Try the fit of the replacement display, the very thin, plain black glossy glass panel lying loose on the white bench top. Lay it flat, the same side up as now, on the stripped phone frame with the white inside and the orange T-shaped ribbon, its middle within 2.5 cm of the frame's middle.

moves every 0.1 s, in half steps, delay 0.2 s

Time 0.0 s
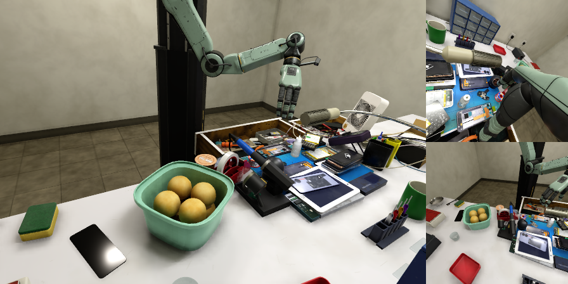C527 R582574481500600500474500404115t519487648i527625649m505626650r484626645e505543521

hold
R494500492499500498500t500503501i500496501m500496500r500496500
R484500480498502494500t500507501i500493501m500493500r500493500
R467500460496502493500t500510501i500491500m500490500r500491500
R451500437497502497500t500510500i500491500m500490500r500490500
R441500422500504503500t500510500i500491500m500490500r500490500
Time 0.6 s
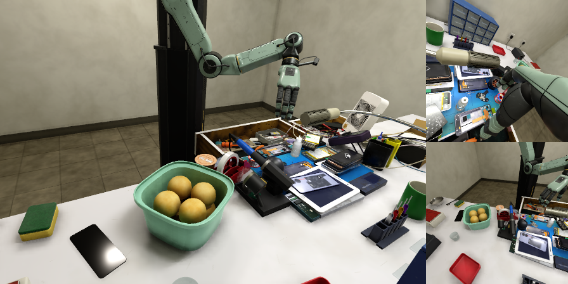C527 R579574476503600498473499404104t520495649i527617650m505618650r484619645e500545520

R437500417501506504500t500510500i500490500m500490500r500489500
R434500417503508503500t500511500i500490500m500489500r500490500
R430500415503508503500t500504500i500499500m500499500r500495500
R429500416500506503500t500514500i500494500m500496500r500496500
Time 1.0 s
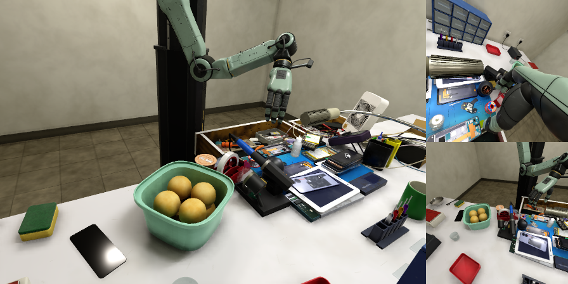C527 R565574458502600500469500405077t520508649i527604650m505605650r484605645e493548513

R427500417500506503500t500501500i500497500
R428500419498508501500i500501500m500499500
R427500420498508501500t500509499i500494500m500495500r500499500
R425500421498508501500t500499500i500499500m500498500
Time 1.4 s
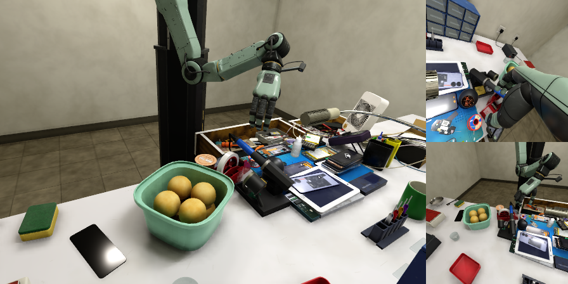C527 R549574440501600501464501407069t520513649i527601650m505602650r484601645e486550508

R425498421497508500500t500498500
R424500423498510501500i500502500
R422500424498510501500
R422500424498508501500
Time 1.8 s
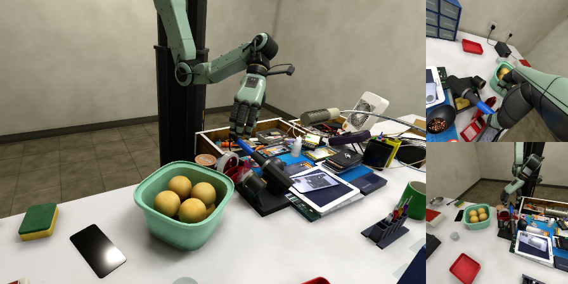C527 R532574423500600501458501409067t519513649i527600650m505599650r484601645e480551502

R421500425498508501500
R419500427498510501500
R420500428497510500500
R420498428497508500500
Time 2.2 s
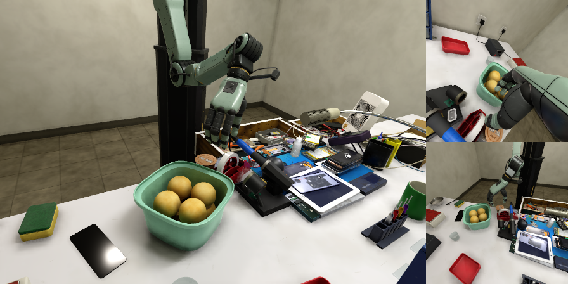C527 R514574406500600501452501412068t519513649i527600650m505599650r484601645e476550496

R418498428498508501500
R417500431498508501500
R416500432498508501500
R414500433498508501500
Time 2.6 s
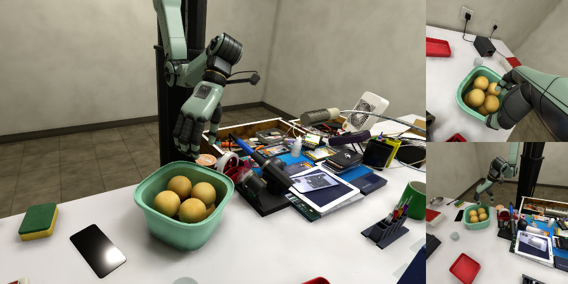C527 R496574390500600501447501415068t519513649i527600650m505599650r484601645e471549489

R416500435498508501500
R413502434497508500500
R413506434497508500500
R412512437498508501500
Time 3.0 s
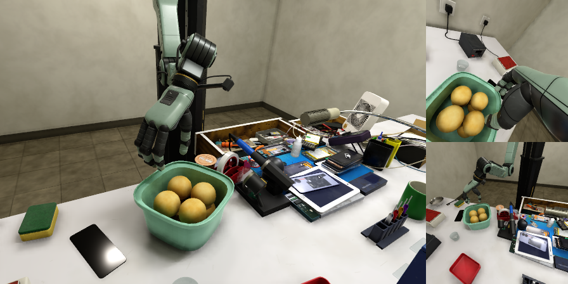C527 R477575376500600501442501418068t519513649i527600650m505599650r484601645e466546480

R414518439498506501500
R415526440498506501500
R416534442497506500500
R421548448497506500500
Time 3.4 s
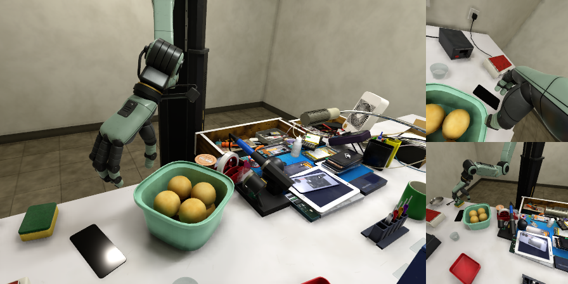C527 R457579362500600501438501421068t519513649i527600650m505600650r484601645e460541471

R428562456498506501500
R442574464
R460586473
R479586484
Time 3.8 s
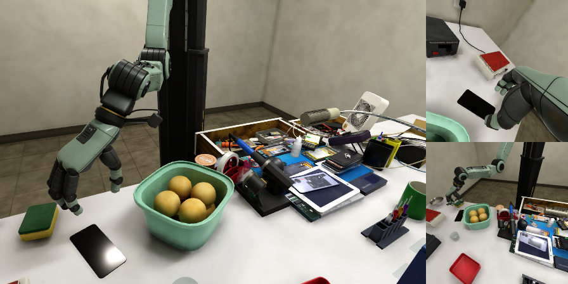C527 R441592352500600502435502424068t519513649i527600650m505600650r484601645e454536463

R492572494496500501500
R500556500
R504538502
R504520499
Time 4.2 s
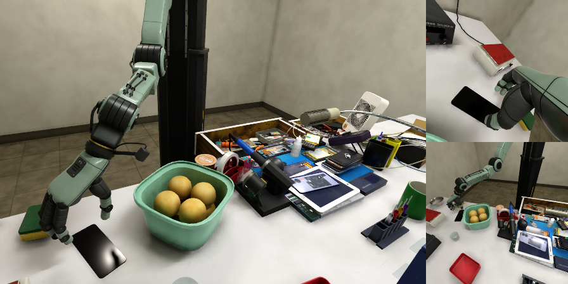C527 R437608350500600501435501424068t519513649i527600650m505600650r484601645e452534460

hold
hold
hold
R504510502
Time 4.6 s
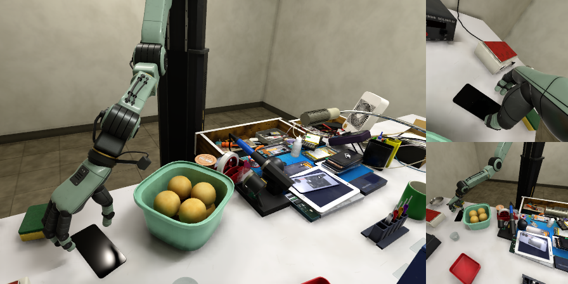C527 R438611350500600500435500424068t519513649i527600650m505600650r484601645e452533460

R506520501
R507528499
R506530501500502500500
R503526500
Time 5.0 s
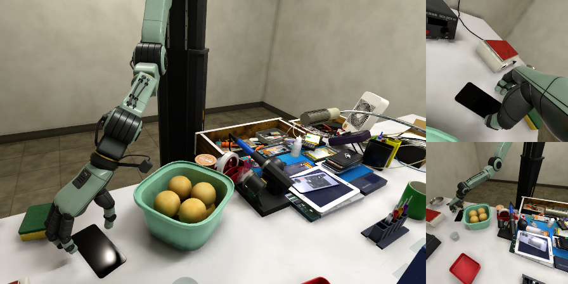C527 R439615350500600500435500424068t519513649i527600650m505600650r484601645e453532458

R502520499
R500516500
R500510500
hold
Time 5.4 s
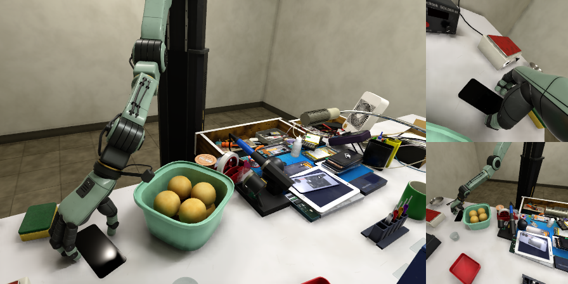C527 R439619350500600500435500424067t519513649i527599650m505599650r484601645e453529455

hold
Rt500502500i500499500m500498500r500498500
Rt500506500i500495500m500495500r500495500
Rt500509500i500492500m500492500r500492500
Rt500512500i500489500m500490500r500490500
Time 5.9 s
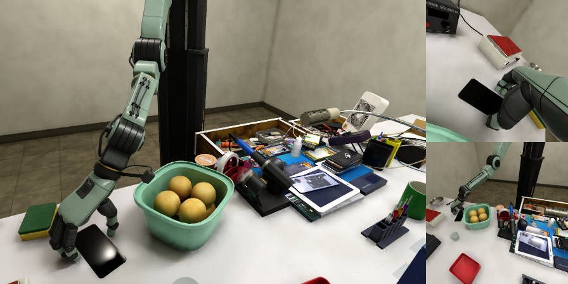C527 R439619350500600500435500424066t519513649i527599650m505598650r484598645e453529455

Rt500511500i500488500m500489500r500489500
Rt500511500i500488500m500489500r500489500
Rt500510500i500494500m500500499r500495500
Rt501501499m500498499r500495500
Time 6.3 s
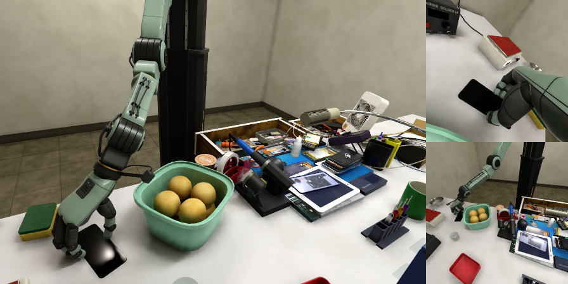C527 R439619349500600499435500424045t519523649i527585650m505588651r484585646e453529455

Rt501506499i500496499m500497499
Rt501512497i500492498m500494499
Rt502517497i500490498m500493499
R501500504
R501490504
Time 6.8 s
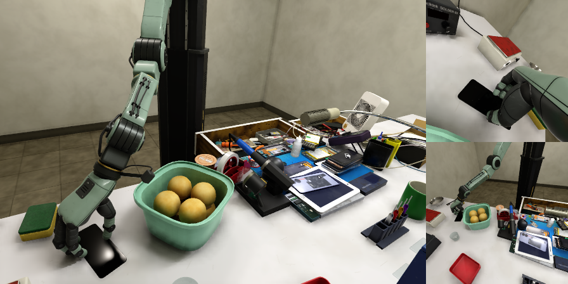C527 R439619349500600499435499424044t519523649i527584650m505588650r484580645e453529455

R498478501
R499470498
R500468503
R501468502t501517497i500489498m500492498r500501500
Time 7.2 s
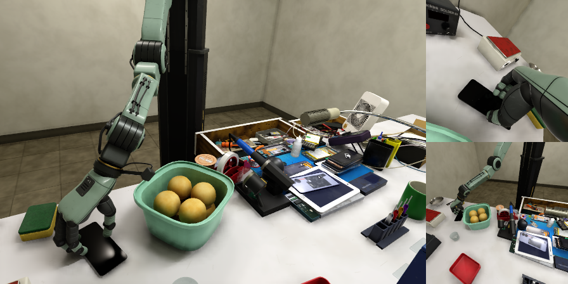C527 R439616350500600500435500424044t519523649i527584650m505588651r484580645e453531458

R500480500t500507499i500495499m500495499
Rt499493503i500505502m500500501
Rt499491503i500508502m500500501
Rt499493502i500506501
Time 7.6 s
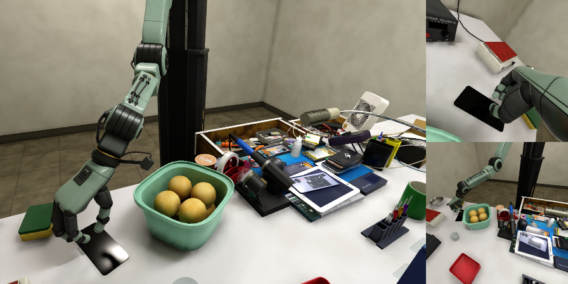C527 R439611350500600500435500424015t521541646i527572648m505579649r484581646e453533460

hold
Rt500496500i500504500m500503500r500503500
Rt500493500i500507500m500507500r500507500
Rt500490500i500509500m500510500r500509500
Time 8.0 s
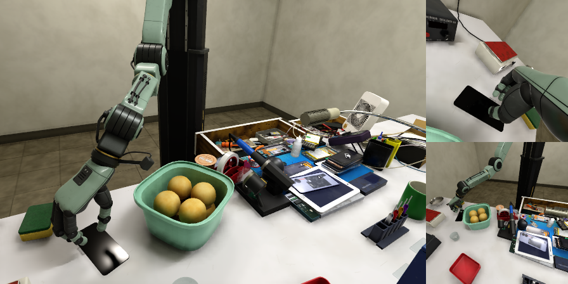C527 R439611350500600500435500424028t519533649i527580650m505580650r484581646e453533460

Rt500489500i500510500m500510500r500510500
Rt500489500i500511500m500510500r500510500
Rt500490500i500510500m500510500r500510500
hold
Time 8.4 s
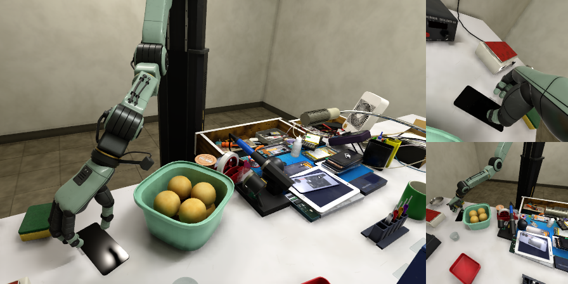C527 R439611350500600500435500424052t519521649i527591650m505592650r484592646e453533460

Rm500503500
hold
hold
R500508503
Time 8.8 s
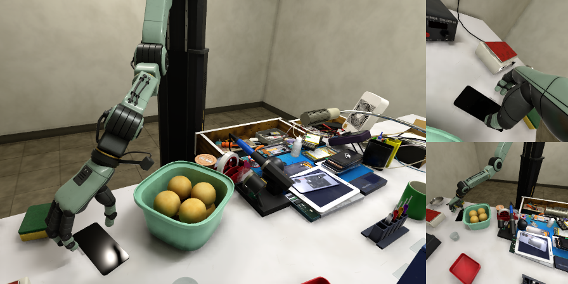C527 R439611350500600500435500424067t519513649i527599650m505600650r484600646e453533460

R502516506500498500500
R502524509
R501530507500498500500
R501528504500498500500
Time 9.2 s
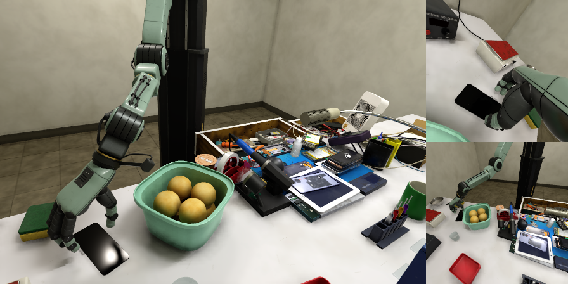C527 R440614351500600500435500424068t519513649i527599650m505600650r484600646e453533460

R501522502
R501516502
R500510500
R500506500
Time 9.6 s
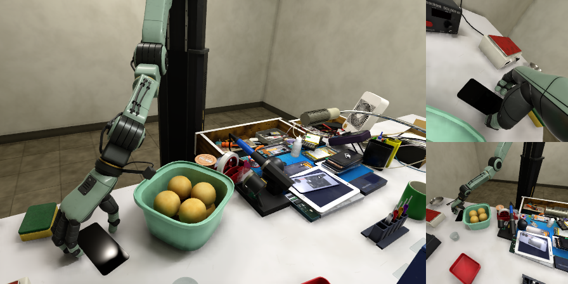C527 R440619352500600500436500423068t519513649i527599650m505600650r484600646e453532459

hold
hold
Rt500503500i500497500m500497500r500497500
Rt500507500i500494500m500494500r500494500
Rt500511500i500491500m500491500r500491500
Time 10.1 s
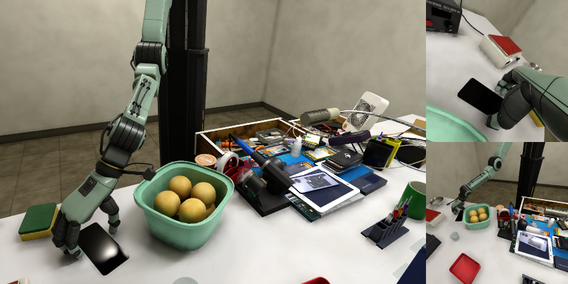C527 R440619352500600500436500423067t519513649i527599650m505599650r484600646e453532458

Rt500512500i500489500m500490500r500490500
Rt501511500i500488500m500489500r500489500
Rt501510500i500489500m500489500r500489500
Rt500509500i500495500m500501500r500495500
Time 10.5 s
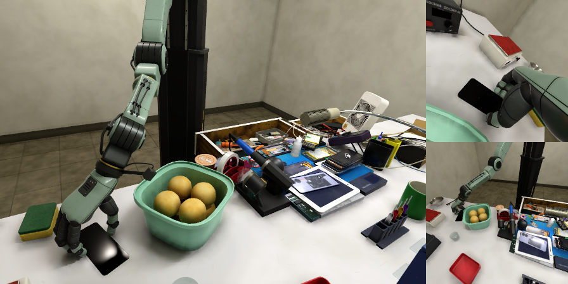C527 R440619352500600500436500423049t519521649i527589650m505590650r484589646e453532458

Rt500503499i500498499m500498499r500496500
Rt501509498i500495499m500497499
Rt501514497i500491498m500494498
R500504503t501517497i500490498m500493499
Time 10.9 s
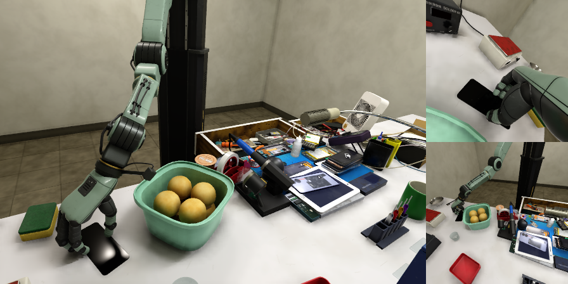C527 R440619351500600500436500423044t519524649i527585650m505589650r484581646e453532458

R501496504
R500486503
R500476500m500493498
R500470500
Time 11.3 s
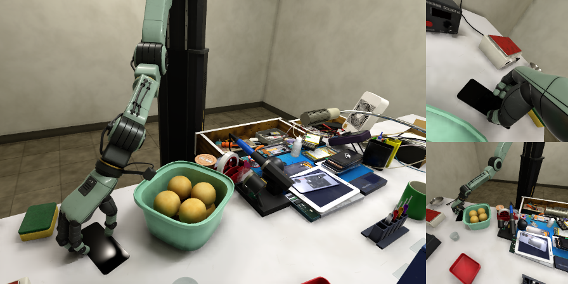C527 R440618352500600500436500423044t518523649i527584650m505588651r484580646e453533460

R500466500
R500470500
R500484500
hold
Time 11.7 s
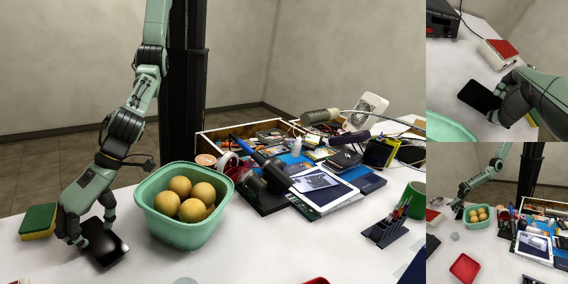C527 R440612352500600500436500423044t518523649i527584650m505588651r484580646e453535462

hold
R500484500
R500464500
R501436502
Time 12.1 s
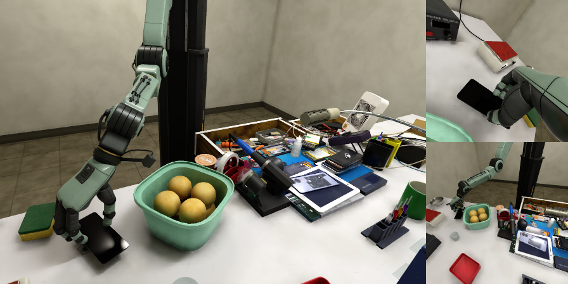C527 R440610352500600500436500423044t518523649i527584650m505588651r484580646e453535463

R503414503500498500500
R510402510500494500500
R518400519502490499500
R531404529502486499500
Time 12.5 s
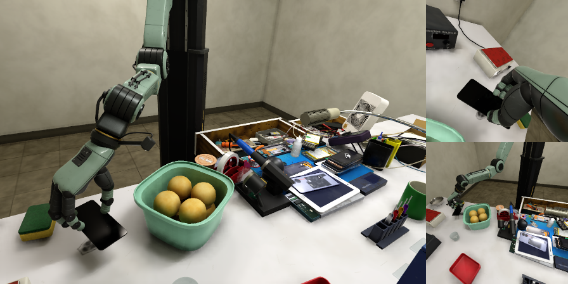C527 R440595352500600499437499422044t518523649i527584650m505588651r484580646e453538466

R544412541503484500500
R557428554503480500500
R566444562502478499500
R573462570502478499500
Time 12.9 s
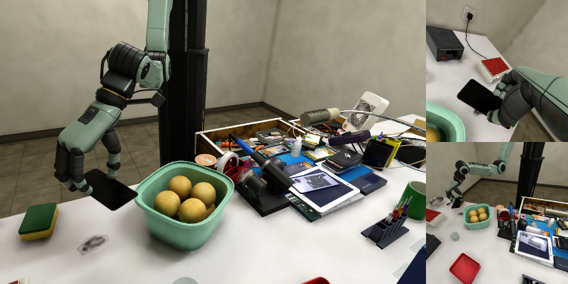C527 R448574360500600499446499416044t518523649i527584650m505588651r484580646e456542472

R575476573503476500500
R579490575503476500500
R582498575503476500500
R581500576502474499500
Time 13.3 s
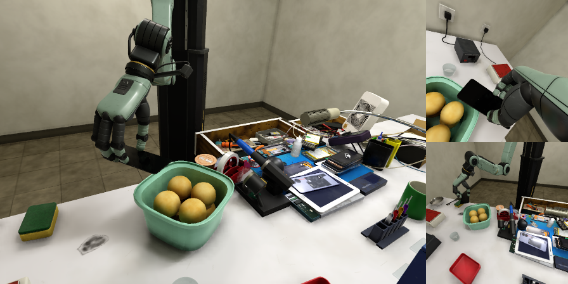C527 R464567375500600499461499408044t518523649i527584650m505588651r484580646e459548483

R579500575502472499500
R581502576503472497500
R581502576503472497500
R579502575503472500500
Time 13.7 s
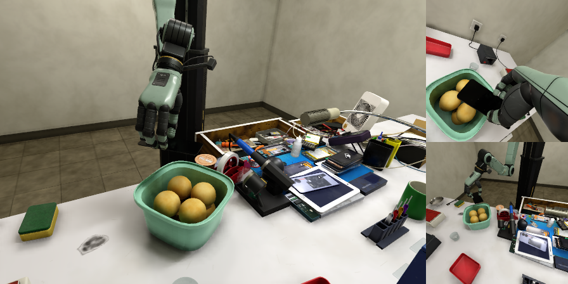C527 R482566392500600499480499402044t518523649i527584650m505588651r484580646e462553495

R581502576503472500500
R581502576502474499500
R581502576502474499500
R579502578502472499500
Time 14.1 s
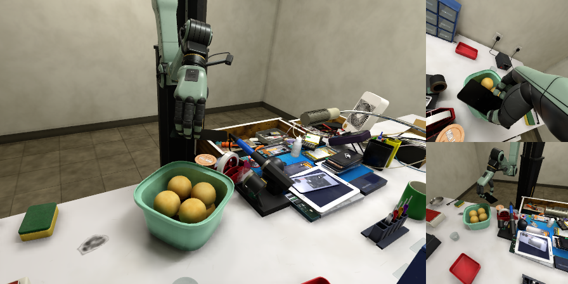C527 R499566408499600499500499400044t518523649i527584650m505588651r484579646e463555505

R581500576502474499500
R581500576502476499500
R581502576503476497500
R581502576503476497500
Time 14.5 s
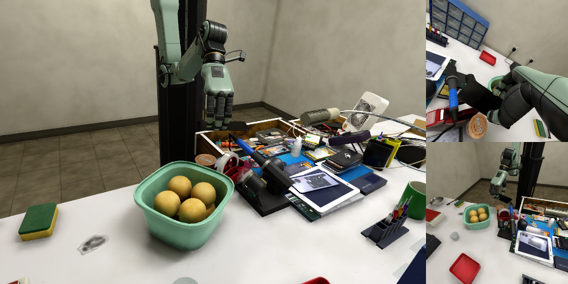C527 R516566425499600499520499402044t518523649i527584650m505588651r484580646e463556512

R581502576502476499500
R581500576502478499500
R581502576502480499500
R581506576502482499500
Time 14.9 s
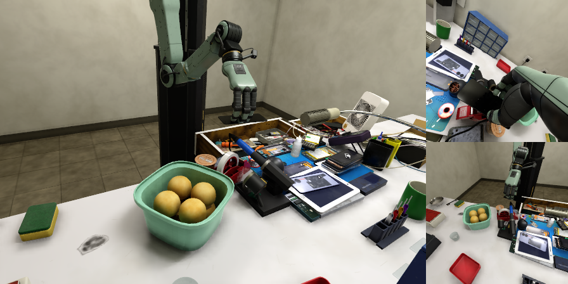C527 R534567441500600499536499407044t518523649i527584650m505588651r484580646e465557516

R581512576502484499500
R578524573502490499500
R573540570
R560558557
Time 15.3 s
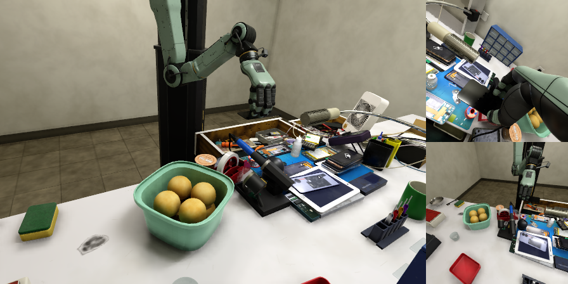C527 R551568458500600499547499412044t518523649i527584650m505588651r484580646e469556518

R545572543
R526572525
R511564514
R504548505
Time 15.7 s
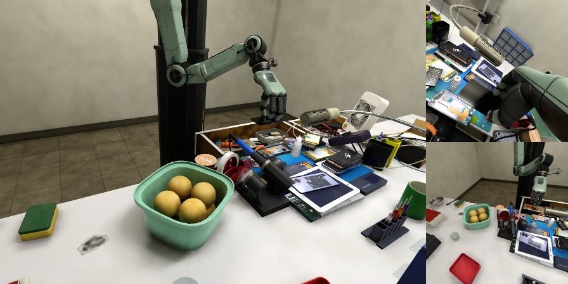C527 R563582469499600499548500412044t518523649i527584650m505588651r484579646e469556521

R500532500
R499514498
R500504500
hold
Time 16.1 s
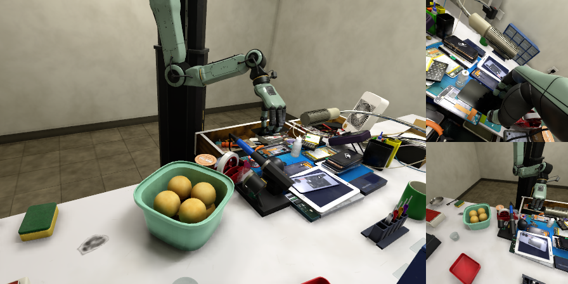C527 R564591470500600500548500412044t518523649i527584650m505588651r484579646e467557521

hold
R505508503
R513518510
R525530518500498500500
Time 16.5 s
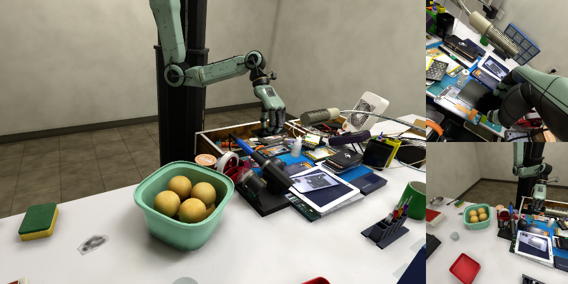C527 R565592470500600500548500412044t518523649i527584650m505588651r484579646e467557521

R533542522
R535548523
R529550520
R523546515
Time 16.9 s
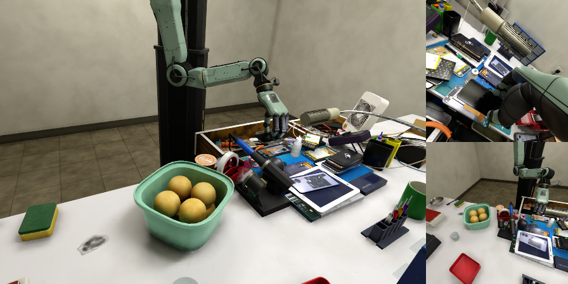C527 R571601475500600500549500413044t518523649i527584650m505588651r484579646e471556522

R516542510
R509540508502498499500
R504536505
R501528502
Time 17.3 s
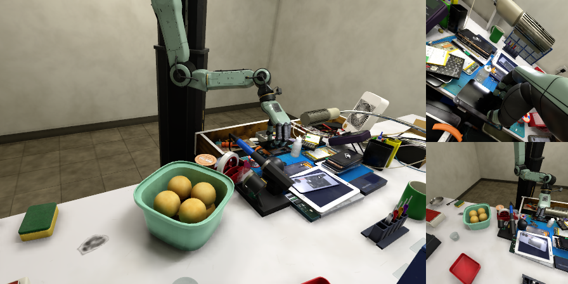C527 R575611477500600500549500413044t518523649i527584650m505588651r484579646e473556522

R500522500
R498514501
R500508500
R500504500
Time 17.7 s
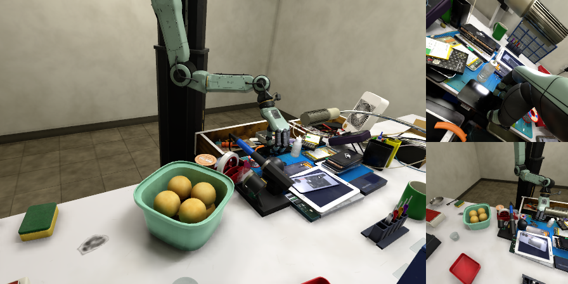C527 R575616477500600500550500413044t518523649i527584650m505588651r484579646e473556522

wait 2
Rt502515497i500492498m500495498r500502500
R500498500t502506499i500500499m500500499r500508500
Rt501497499i500508499m500505499r500512500
Rt501493500i500511500m500507500r500512500
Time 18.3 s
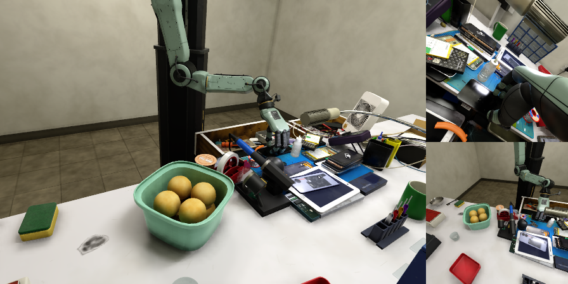C527 R575616477500600500550500413044t519524649i527585650m505589650r484583646e473556522

Rt500492500i500510500m500506500r500509500
Ri500504500
R500498500
R500496500
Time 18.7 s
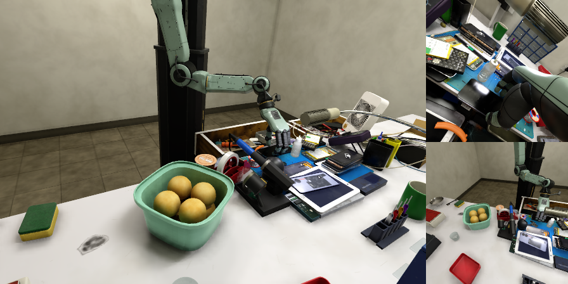C527 R576616477500600500550500413060t519517649i527596650m505596650r484596646e473556522

R500488500
R500478500
R498460501
R496444501
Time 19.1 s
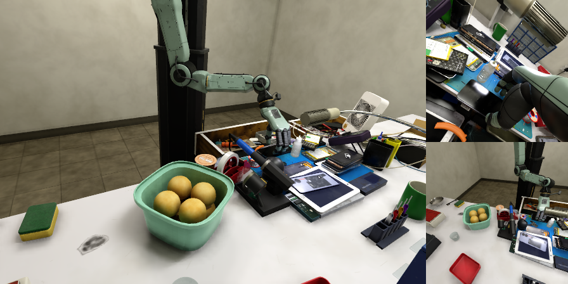C527 R576613477500600500550500413060t519516649i527596650m505596650r484596646e473556522

R488428502
R478420502
R471428503
R470442504
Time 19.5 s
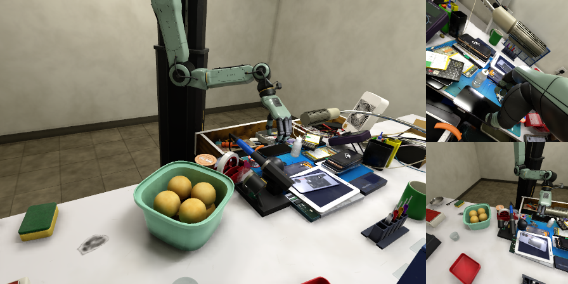C527 R573598478501600500550500413060t519516649i527596650m505596650r484596646e471556522

R477462503
R484478503
R493490501
hold
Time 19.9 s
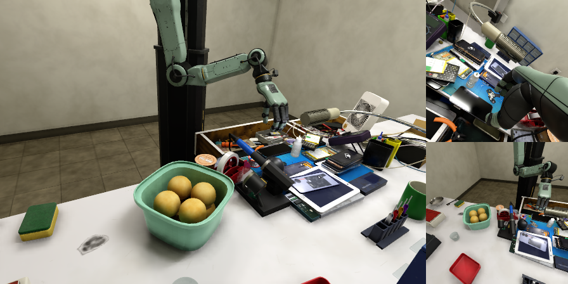C527 R568589479501600500550500413060t519516649i527596650m505596650r484596646e469557523

hold
hold
hold
hold
